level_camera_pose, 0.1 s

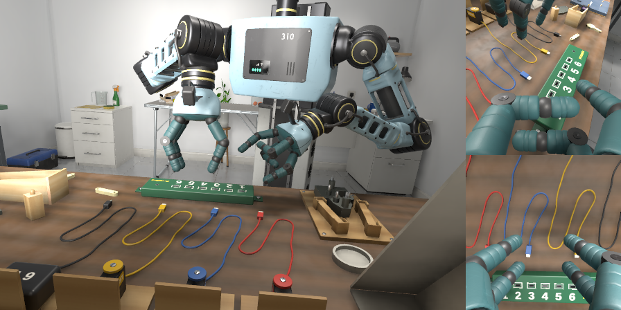R -58 159 486, 2 98 -20, -100 3 4, 46, tips 19 -31 131, 19 31 131, -19 31 131, -19 -31 132. L 61 179 582, -80 54 -26, -40 -16 90, 8, tips 19 45 131, 19 20 93, -19 -44 131, -19 -20 93. Base. Camera 1002, 2 27 96, 100 -6 0
R486540372502598480400503504046t500500500i500500500m500500500r500500500 L515545395420554474460484590008t500500500i500500500m500500500r500500500 B500500500

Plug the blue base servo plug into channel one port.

R487541371499599488401501514046i500501500m500501500 L512545394429556456439483577008
